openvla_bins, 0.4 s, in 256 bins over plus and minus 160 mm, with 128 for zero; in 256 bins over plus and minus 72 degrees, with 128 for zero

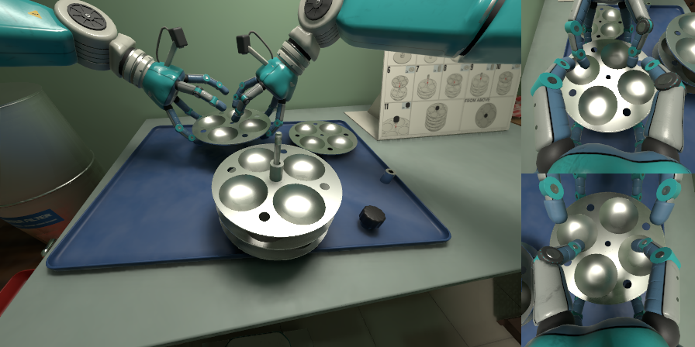R -24 -124 394, -59 63 50, 50 -20 84, 85, tips 0 -49 123, 49 0 123, 0 49 123, -50 0 123. L -107 -128 380, 78 42 47, 50 3 -87, 114, tips 0 64 123, 63 0 123, 0 -64 123, -64 0 123. Base. Head -6 42. Camera 257, 0 -74 -67

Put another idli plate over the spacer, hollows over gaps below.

128 120 121 128 128 128 172 128 128 128 128 128 128 128 128 128 128 128 128 128 120 121 128 128 128 229 128 128 128 128 128 128 128 128 128 129 128 128 128 128 128 128 128
